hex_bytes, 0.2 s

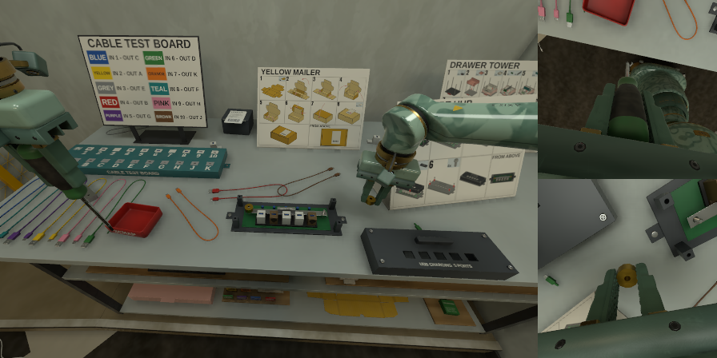R 257 381 343, 0 100 0, -94 0 34, 21. L -307 203 225, 0 100 0, 100 0 -7, 29. Base. Camera 474, 0 68 74, 100 0 0

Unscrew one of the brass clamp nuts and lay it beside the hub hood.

7C06F29277F68069B2FF3800800800800800800D3D800800800
